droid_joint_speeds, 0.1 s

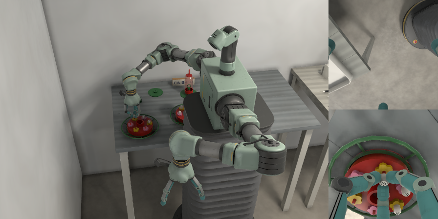R joints 61 64 -79 104 -131 93 1, 427 -369 74, -2 4 -100, -98 -20 2, 10, tips 0 -12 146, 11 7 146, -12 7 146. L joints 5 110 -1 128 -102 98 -84, 303 422 317, 0 0 -100, 0 -100 0, 142, tips 0 82 147, 71 -41 147, -71 -41 147. Torso joints 487. Base. Camera 474 1263 1352, -11 -79 -61, -99 15 -2

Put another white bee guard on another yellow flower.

[-0.06, -0.02, 0.00, -0.04, -0.01, -0.07, 0.02, 1.00, 0.000, 0.000, 0.000, 0.000, 0.000, 0.000, 0.000, 0.000, 0.000, 0.01, 0.00, 0.00, 0.00, 0.00, 0.00, 0.00, 0.00, 0.000, 0.000, 0.000, 0.000, 0.000, 0.000, 0.000, 0.000, 0.000, 0.000, 0.000, 0.000, 0.00]
